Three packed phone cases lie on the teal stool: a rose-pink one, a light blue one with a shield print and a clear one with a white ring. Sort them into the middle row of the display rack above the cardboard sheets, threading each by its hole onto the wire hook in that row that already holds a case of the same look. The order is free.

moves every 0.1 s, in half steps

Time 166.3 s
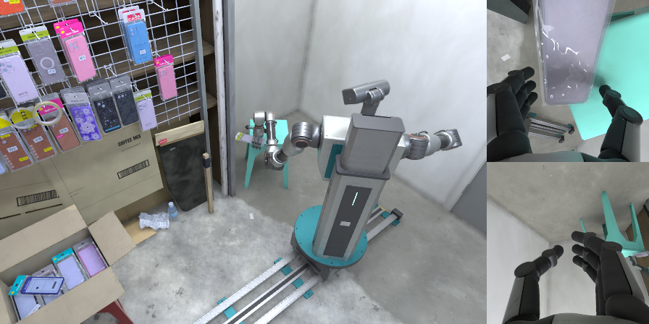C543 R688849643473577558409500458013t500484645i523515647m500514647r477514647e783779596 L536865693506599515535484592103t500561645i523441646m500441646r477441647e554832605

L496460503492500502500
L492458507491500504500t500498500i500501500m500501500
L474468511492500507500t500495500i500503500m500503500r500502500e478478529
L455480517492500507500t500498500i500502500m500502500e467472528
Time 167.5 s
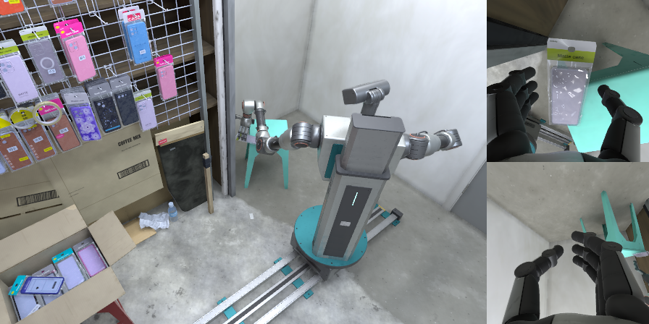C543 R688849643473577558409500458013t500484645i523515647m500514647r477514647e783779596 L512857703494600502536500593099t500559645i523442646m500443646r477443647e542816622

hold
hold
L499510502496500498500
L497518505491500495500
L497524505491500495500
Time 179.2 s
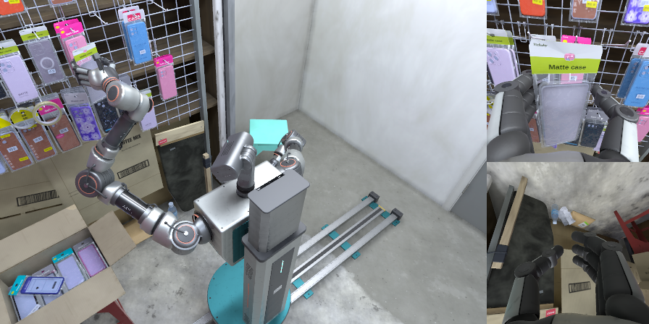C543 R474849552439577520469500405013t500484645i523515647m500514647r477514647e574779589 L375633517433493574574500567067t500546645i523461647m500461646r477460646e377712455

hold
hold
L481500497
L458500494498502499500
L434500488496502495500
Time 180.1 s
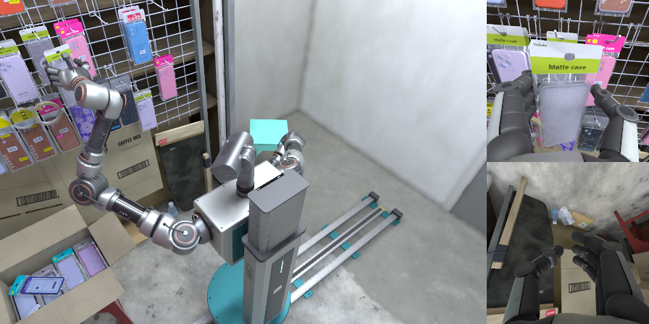C543 R474849552439577520469500405013t500484645i523515647m500514647r477514647e574779589 L352633513435499576576500565067t500546645i523461647m500461646r477460646e372714447

L457498491499500497500
L480500496
L494500499500500500500
hold
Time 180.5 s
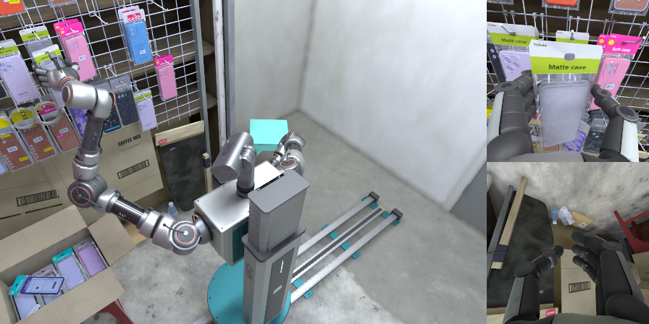C543 R474849552439577520469500405013t500484645i523515647m500514647r477514647e574779589 L346633512436500576576500564067t500546645i523461647m500461646r477460646e372715446

hold
L492486514500498500500
L481470526500496500500
L479466534
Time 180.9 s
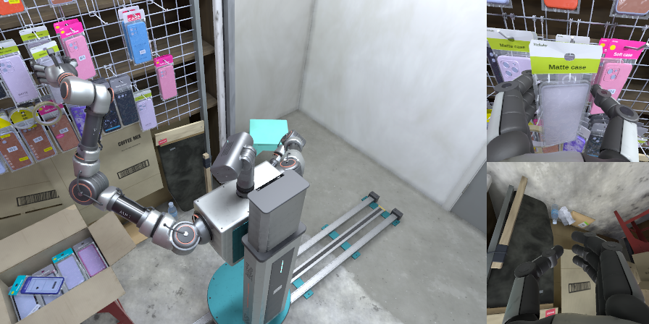C543 R474849552439577520469500405013t500484645i523515647m500514647r477514647e574779589 L344630515435501576576500565067t500546645i523461647m500461646r477460646e374712448

L480472530502496501500
L482484522
L485494519
L487500516
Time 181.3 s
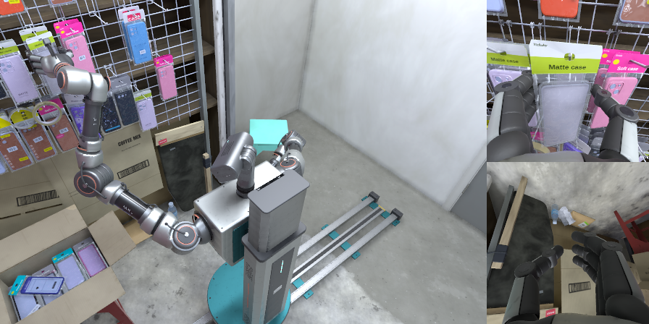C543 R474849552439577520469500405013t500484645i523515647m500514647r477514647e574779589 L340626520433500575575500567067t500546645i523461647m500461646r477460646e378708452

L490504515
L490508515
L490508515
L489508512
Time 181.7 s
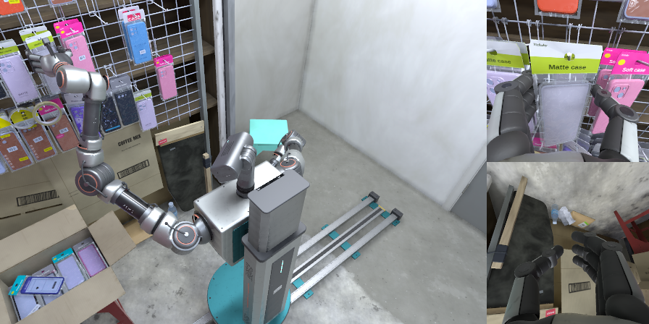C543 R474849552439577520469500405013t500484645i523515647m500514647r477514647e574779589 L337627524433500574574500567067t500546645i523461647m500461646r477460646e378708454

L489506512e496502498
L490506515
L491504513
L494502508
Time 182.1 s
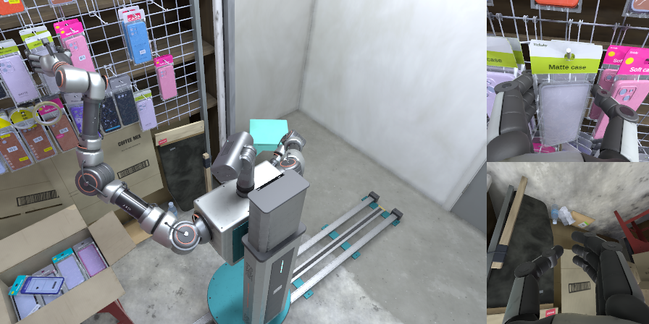C543 R474849552439577520469500405013t500484645i523515647m500514647r477514647e574779589 L335628527433500574574500567067t500546645i523461647m500461646r477460646e378709454

L498500504
hold
hold
Rt500497500i500502500m500503500r500503500 Lt500489499i500504500m500504500r500504500
Rt500492500i500508500m500508500r500508500 Lt500496500i500501500m500501500r500501500
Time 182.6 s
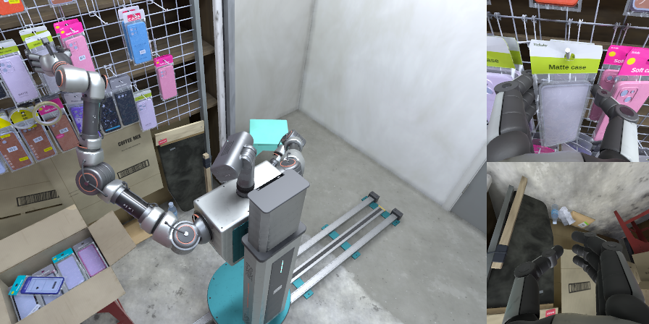C543 R474849552439577520469500405015t500483645i523515647m500515647r477515647e574779589 L335628527433500574574500567068t500546645i523461647m500461646r477460646e378709455

Rt500486500i500513500m500514500r500514500 L499500497t500501500i500499500m500499500r500499500
Rt500483500i500517500m500517500r500517500 Lt500501500
Rt500481500i500519500m500518500r500518500 Lt500501500i500498500m500498500r500498500
Rt500480500i500519500m500519500r500519500 Lt500502500i500497500m500497500r500497500
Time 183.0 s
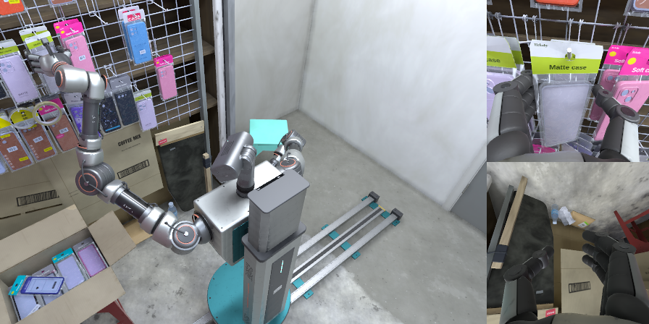C543 R474849552439577520469500405050t500465645i523534647m500534647r477534647e574779589 L335629527433500574574500567072t500549645i523460647m500459646r477459646e378709455

Rt500480500i500520500m500520500r500520500 Lt500505500i500492500m500492500r500492500
Rt500483500i500516500m500517500r500517500 Lt500512500i500486500m500486500r500487500
Lt500509500
Rm500505499r500505499 Lt500504500
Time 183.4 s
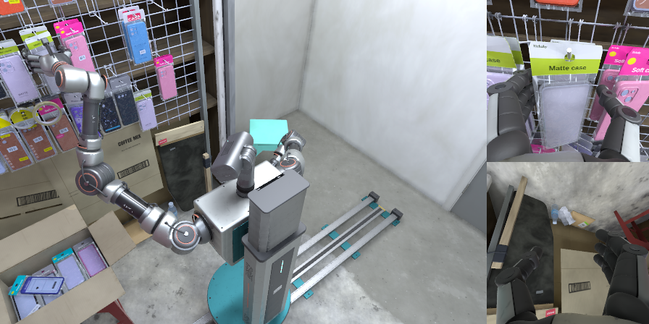C543 R474849552439577520469500405086t500448645i523552647m500552647r477552647e574779589 L335629527433500574574500567093t500557645i523447647m500447646r477447647e378709455

Lm500497500
hold
hold
hold
